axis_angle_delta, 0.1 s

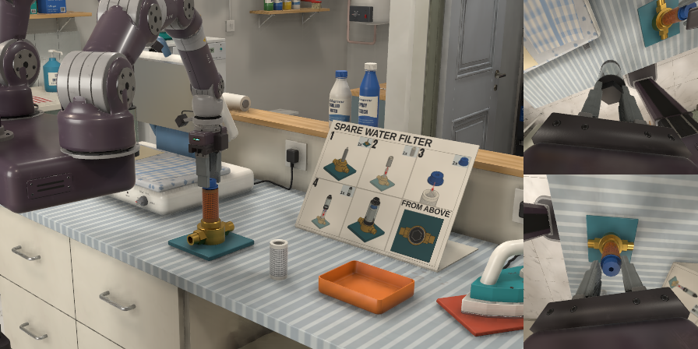R 475 70 169, 0 0 -100, 94 34 0, 37. L 393 305 335, 0 0 -100, -46 -89 0, 32. Base. Camera -488 -1241 641, 63 73 -27, 76 -65 0

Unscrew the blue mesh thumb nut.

right position: 0.0 0.0 0.0; rotation: -0.11 0.12 0.99 0.5; gripper: 0.0
left position: 0.0 0.0 0.0; gripper: 0.0
base: 0.0 0.0 0.0
